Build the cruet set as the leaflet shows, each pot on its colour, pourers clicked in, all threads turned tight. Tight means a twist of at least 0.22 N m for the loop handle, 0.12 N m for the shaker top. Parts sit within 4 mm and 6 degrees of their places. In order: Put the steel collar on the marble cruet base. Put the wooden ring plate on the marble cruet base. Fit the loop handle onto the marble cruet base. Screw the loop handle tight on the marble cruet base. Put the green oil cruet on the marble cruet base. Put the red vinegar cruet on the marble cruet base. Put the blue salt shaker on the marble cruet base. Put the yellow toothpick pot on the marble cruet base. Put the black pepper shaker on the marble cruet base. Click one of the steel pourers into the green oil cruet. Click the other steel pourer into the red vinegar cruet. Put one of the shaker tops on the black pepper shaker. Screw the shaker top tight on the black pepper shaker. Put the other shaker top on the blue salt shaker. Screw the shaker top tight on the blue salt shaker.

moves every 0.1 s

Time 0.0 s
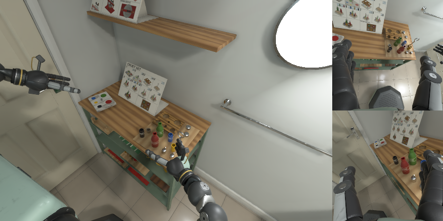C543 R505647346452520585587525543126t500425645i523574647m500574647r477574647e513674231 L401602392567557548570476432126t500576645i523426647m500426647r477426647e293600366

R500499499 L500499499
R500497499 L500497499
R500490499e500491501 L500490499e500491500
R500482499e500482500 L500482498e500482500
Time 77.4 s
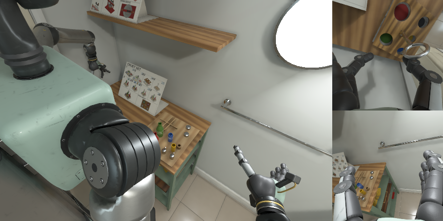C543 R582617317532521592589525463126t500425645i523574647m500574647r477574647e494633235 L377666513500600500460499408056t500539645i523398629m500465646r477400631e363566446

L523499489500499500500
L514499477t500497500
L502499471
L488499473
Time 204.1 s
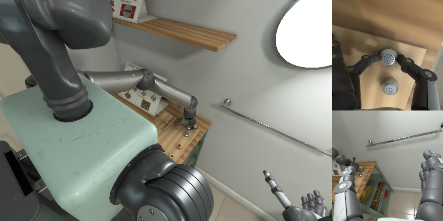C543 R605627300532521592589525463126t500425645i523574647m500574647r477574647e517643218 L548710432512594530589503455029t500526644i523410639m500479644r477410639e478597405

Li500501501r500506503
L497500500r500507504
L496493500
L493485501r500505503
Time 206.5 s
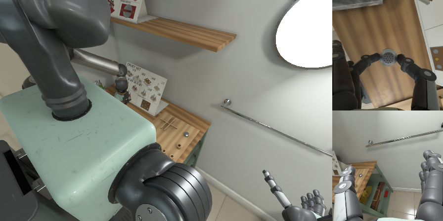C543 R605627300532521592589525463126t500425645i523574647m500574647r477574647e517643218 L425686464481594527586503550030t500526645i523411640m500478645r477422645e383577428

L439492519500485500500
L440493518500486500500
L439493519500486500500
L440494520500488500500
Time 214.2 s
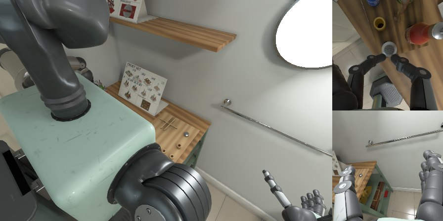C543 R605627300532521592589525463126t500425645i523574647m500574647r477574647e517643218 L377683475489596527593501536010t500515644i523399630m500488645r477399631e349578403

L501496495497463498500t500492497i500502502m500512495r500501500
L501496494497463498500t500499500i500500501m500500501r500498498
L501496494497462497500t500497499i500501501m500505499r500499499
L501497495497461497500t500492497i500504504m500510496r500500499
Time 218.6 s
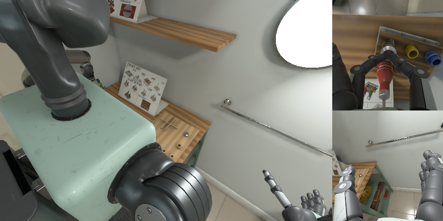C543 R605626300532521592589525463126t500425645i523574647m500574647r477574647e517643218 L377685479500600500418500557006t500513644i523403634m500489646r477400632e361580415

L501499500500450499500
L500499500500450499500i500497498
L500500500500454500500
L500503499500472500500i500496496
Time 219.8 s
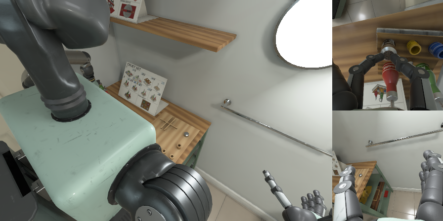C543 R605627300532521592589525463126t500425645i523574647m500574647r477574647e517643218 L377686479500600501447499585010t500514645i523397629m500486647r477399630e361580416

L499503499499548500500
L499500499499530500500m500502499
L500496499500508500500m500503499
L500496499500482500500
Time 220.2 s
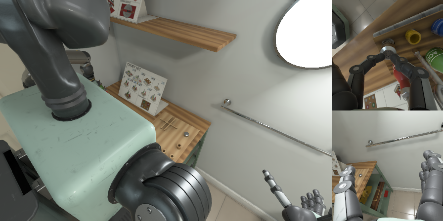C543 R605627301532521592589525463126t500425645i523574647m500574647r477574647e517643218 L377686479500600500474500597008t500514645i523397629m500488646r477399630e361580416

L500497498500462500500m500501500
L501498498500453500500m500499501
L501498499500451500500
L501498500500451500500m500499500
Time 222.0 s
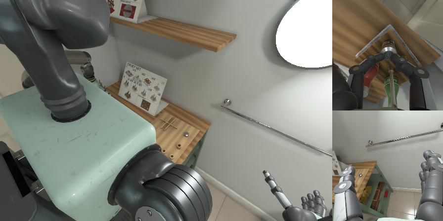C543 R605627300532521592589525463126t500425645i523574647m500574647r477574647e517643218 L377686479499600501402499518009t500514645i523397629m500487647r477399630e362580416

L500504499499550500500
L500504499500550500500
L499504499500551499500m500501500
L499504499500550500500
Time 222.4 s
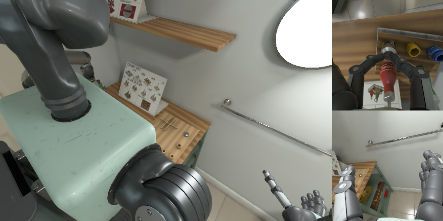C543 R605627300532521592589525463126t500425645i523574647m500574647r477574647e517643218 L377686479500600501440499580009t500514645i523397629m500487647r477399630e361580416

L499503499500546500500
L500500499499530500500
L500496499499508500500
L501496500500482500500
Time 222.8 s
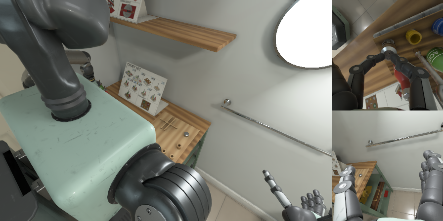C543 R605627301532521592589525463126t500425645i523574647m500574647r477574647e517643218 L377686479500600500478500598009t500514645i523397629m500488647r477399630e361580416

L500497499500461500500
L500498498500452500500
L501498499501451500500e500497502
L501499499500451500500
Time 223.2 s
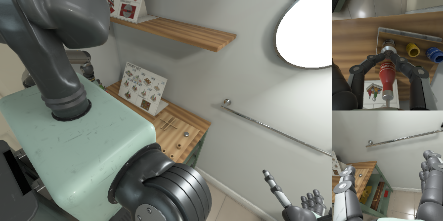C543 R605626300532521592589525463126t500425645i523574647m500574647r477574647e517643218 L377686479499600500424499565009t500514645i523397629m500488646r477399630e361579416

L501499500500450499500
L499500500500450500500
L500499500500454500500
L500503499500472500500
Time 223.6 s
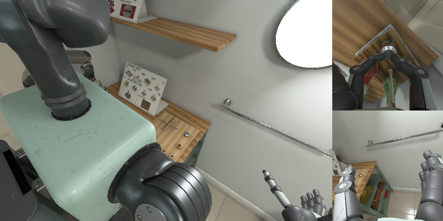C543 R605627301532521592589525463126t500425645i523574647m500574647r477574647e517643218 L377686480500600500400500498009t500514645i523397629m500488646r477399630e362580416

L500506499501493500500
L500505498501519500500
L500505498500540500500
L499504499499549500500
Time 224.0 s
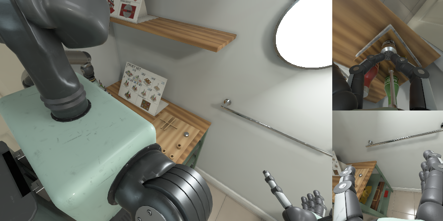C543 R605627300532521592589525463126t500425645i523574647m500574647r477574647e517643218 L377686479499600501402499518009t500514645i523397629m500488646r477399630e362580416

L499504499499550500500
L499504498500550500500
L499504498500551500500t500500499
L499504499500551500500
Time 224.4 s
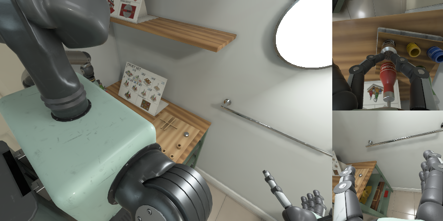C543 R605627300532521592589525463126t500425645i523574647m500574647r477574647e517643218 L377686479499600501439499579009t500514645i523397629m500487646r477399630e362580416

L499503499499548500500
L499499499500531500500t500499500
L500496499500508500500m500500501
L500495500500482500500
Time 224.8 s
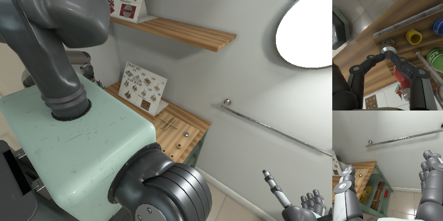C543 R605627301532521592589525463126t500425645i523574647m500574647r477574647e517643218 L377686479500600500478500598009t500514644i523397629m500488647r477399630e361580415

L500496499500462500500e500496502
L501498498500453500500
L502498499501451500500
L500500499500451500500
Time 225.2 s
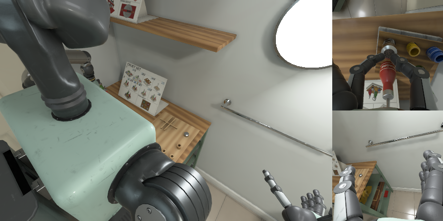C543 R605626300532521592589525463126t500425645i523574647m500574647r477574647e517643218 L377685479499600500424499565009t500514645i523397629m500488647r477399630e361579416

L500499500500451499500
L500499500500451499500
L500500499500455500500
L500503499500471500500
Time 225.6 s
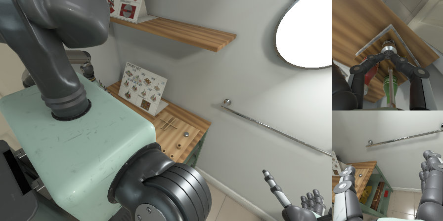C543 R605626301532521592589525463126t500425645i523574647m500574647r477574647e517643218 L377686479500600500400500498009t500514645i523397629m500488647r477399630e362580416

L500506499500493500500
L500505499500519500500
L500504498500540500500m500500499
L500504499500549500500m500501499
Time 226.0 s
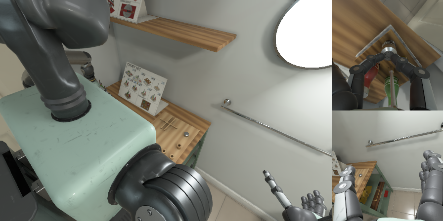C543 R605627300532521592589525463126t500425645i523574647m500574647r477574647e517643218 L377687479499600500402499518010t500514645i523397629m500487647r477399630e362580416

L499504499500550500500
L500504499500551500500t500500501
L500503499500551500500e500497502
L500503499499551500500
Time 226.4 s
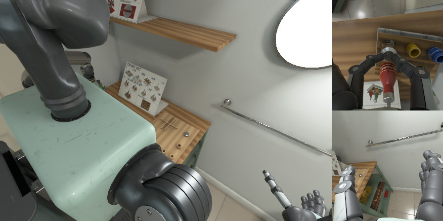C543 R605627300532521592589525463126t500425645i523574647m500574647r477574647e517643218 L377687479499600501439499579010t500514645i523397629m500486647r477399630e362580416

L500503499499548500500m500502500
L500499499499530499500m500503500
L501495498500509499500
L501495499500482500500m500502500
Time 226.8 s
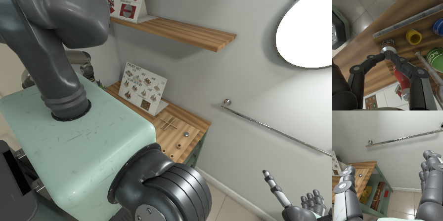C543 R605627301532521592589525463126t500425645i523574647m500574647r477574647e517643218 L377686479500600500478500598008t500514645i523397629m500488647r477399630e361579416

L500497499500461500500m500499500
L500499499500453500500
L501499499500451500500
L501498499500451500500
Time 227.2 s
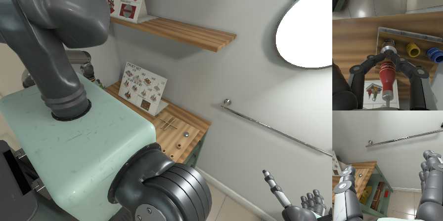C543 R605626300532521592589525463126t500425645i523574647m500574647r477574647e517643218 L377686479499600500423500564009t500514645i523397629m500488647r477399630e362579416

L500499499500451500500
L500499500501450499500
L501499500501455499500
L500499499500471500500
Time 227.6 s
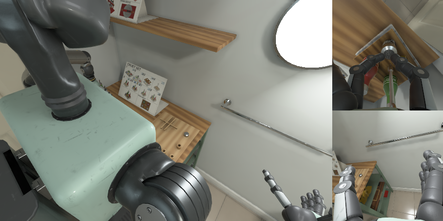C543 R605626301532521592589525463126t500425645i523574647m500574647r477574647e517643218 L377686480500600501400500498009t500514645i523397629m500487647r477399630e361580416

hold
hold
hold
L500503499
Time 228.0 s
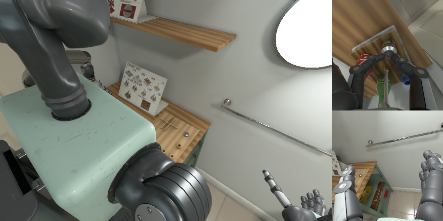C543 R605627301532521592589525463126t500425645i523574647m500574647r477574647e517643218 L377686480500600500401500489009t500514645i523397629m500487647r477399630e362580416

L500506499500503500500
L500505498500520500500
L500504498500539500500
L500504499500549500500
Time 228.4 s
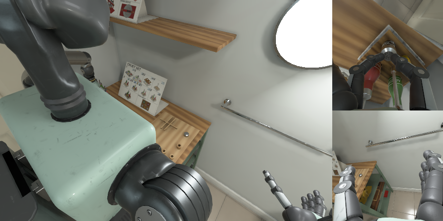C543 R605627300532521592589525463126t500425645i523574647m500574647r477574647e517643218 L377687479499600501404499527010t500514645i523397629m500487647r477399630e362580416

L500504499500550500500m500501500
L500504499500550500500
L500504499499550499500
L500504499499551499500
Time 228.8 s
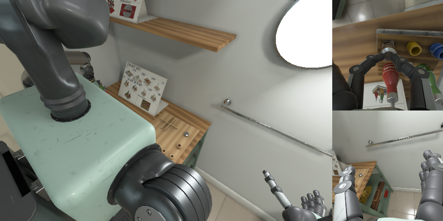C543 R605627300532521592589525463126t500425645i523574647m500574647r477574647e517643218 L377687479500600501447499585010t500514645i523397629m500487647r477399630e361580416

L501503499500547500500t500499500
L501499499500530500500
L501496499499508500500
L501496500499482500500
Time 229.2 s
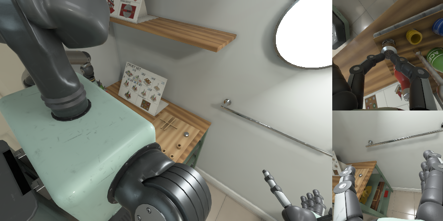C543 R605627301532521592589525463126t500425645i523574647m500574647r477574647e517643218 L377686479499600500475500597008t500514645i523397629m500488647r477399630e361580415

L501496499500461500500
L501497498501452500500
L500499498500451499500t500501500
L500499500500451499500
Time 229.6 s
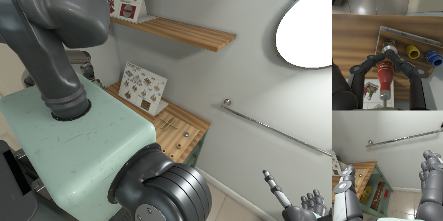C543 R605626300532521592589525463126t500425645i523574647m500574647r477574647e517643218 L377686479500600500418500557008t500514645i523397629m500488647r477399630e361580415

L500499500500451500500e501498501
L501499500500451500500
L501499500500454500500
L499504498500472500500
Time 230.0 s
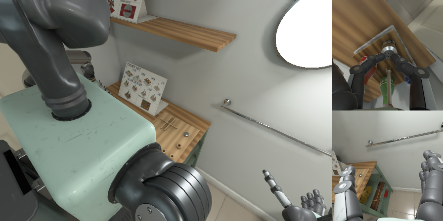C543 R605627301532521592589525463126t500425645i523574647m500574647r477574647e517643218 L378686480500600500400500492009t500515645i523397629m500488647r477399630e362580416

L500506499501494500500
L499505499500519500500
L500504498500539500500t500499500
L500504498500548500500
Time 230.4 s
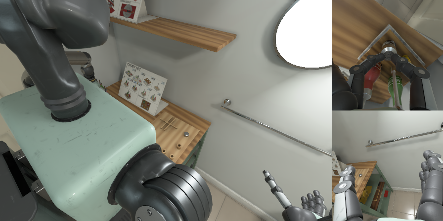C543 R605627300532521592589525463126t500425645i523574647m500574647r477574647e517643218 L377687479499600501403499526010t500515645i523397629m500487647r477399630e362581416

L500504499500551500500
L500504499499551500500
L500504499499551500500
L500504499500551500500
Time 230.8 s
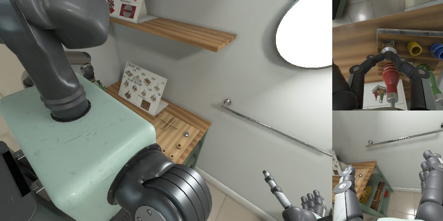C543 R605627300532521592589525463126t500425645i523574647m500574647r477574647e517643218 L377687479499600501446499584010t500515645i523397629m500487647r477399630e362581416

L500503499500548500500
L500499499499531500500t500498500
L500495499499508500500
L501495499500482500500
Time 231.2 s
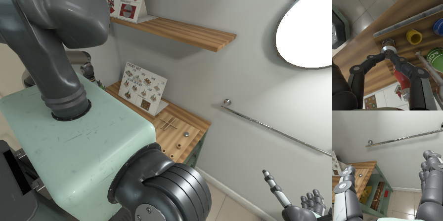C543 R605627301532521592589525463126t500425645i523574647m500574647r477574647e517643218 L377686479499600500474500597008t500513645i523397629m500488647r477399630e361580416

L501497499500462500500t500501500e501496501
L500498498500453499500t500501500
L501498500501451499500
L500499499500451500500
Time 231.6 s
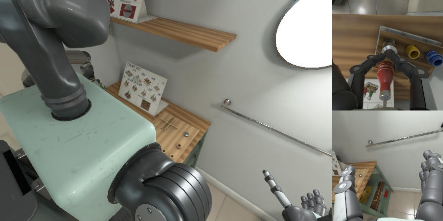C543 R605626300532521592589525463126t500425645i523574647m500574647r477574647e517643218 L378686479500600500418500558008t500514645i523397629m500488647r477399630e361580415

L500499500500450500500
L500499500500450500500
L500500499500454500500
L500503499500471500500
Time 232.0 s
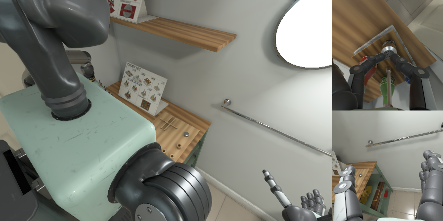C543 R605627301532521592589525463126t500425645i523574647m500574647r477574647e517643218 L377686479499600500400499492009t500514645i523397629m500488647r477399630e362580416

L500506499500493500500
L500505498500519500500
L500504498500540500500
L500504499500549500500
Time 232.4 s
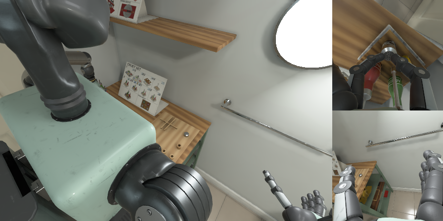C543 R605627300532521592589525463126t500425645i523574647m500574647r477574647e517643218 L377687479499600501404499527010t500515645i523397629m500487647r477399630e362581416

L500503499500550500500
L500503499500551500500
L500503499499551500500
L500503499499551500500e502497502
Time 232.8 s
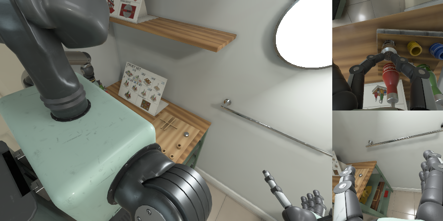C543 R605627300532521592589525463126t500425645i523574647m500574647r477574647e517643218 L377687479499600500447499584010t500515645i523397629m500487647r477399630e362581416

L500503499500548500500
L501499499500530499500t500499501
L501495499500509499500
L500495499500482500500
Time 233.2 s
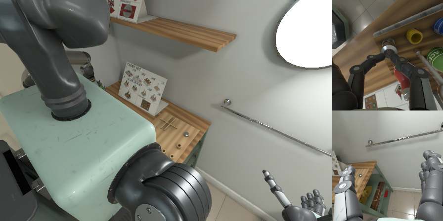C543 R605627301532521592589525463126t500425645i523574647m500574647r477574647e517643218 L377686479500600501475499597009t500514645i523397629m500488647r477399630e361580416

L500497499500461500500
L500498499500452500500
L500498499500451500500t500500499
L501499499500451500500
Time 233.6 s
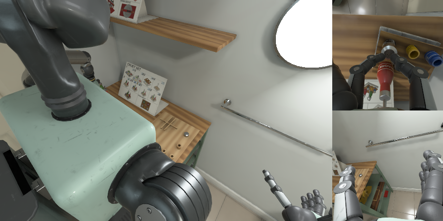C543 R605626300532521592589525463126t500425645i523574647m500574647r477574647e517643218 L377686479499600500418499557008t500514645i523397629m500488647r477399630e361580416

L501499500500451499500
L500499499500451499500
L500499499500455500500
L500499499500471500500
